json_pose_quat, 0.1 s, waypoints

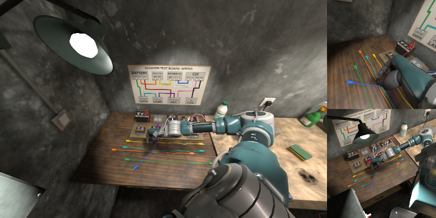R 454 -218 122, 3 45 -89, 100 -5 1, 4, tips 15 33 124, 16 61 125, 6 43 74, -10 41 66, -21 39 60. Base. Camera 117 -59 718, 58 -47 -66, -63 -77 0
{"arm": {"position": [0.454, -0.218, 0.122], "rotation": [0.158, -0.705, -0.670, -0.171], "gripper": 0.004, "thumb": [0.015, 0.033, 0.124], "index": [0.016, 0.061, 0.125], "middle": [0.006, 0.043, 0.074], "ring": [-0.010, 0.041, 0.066], "little": [-0.021, 0.039, 0.060]}, "base": [0.000, 0.000, 0.000]}

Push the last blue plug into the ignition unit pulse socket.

{"arm": {"position": [0.443, -0.159, 0.068], "rotation": [0.228, -0.643, -0.700, -0.210], "thumb": [0.015, 0.033, 0.125], "index": [0.016, 0.060, 0.125], "ring": [-0.011, 0.041, 0.065], "little": [-0.021, 0.039, 0.059]}}
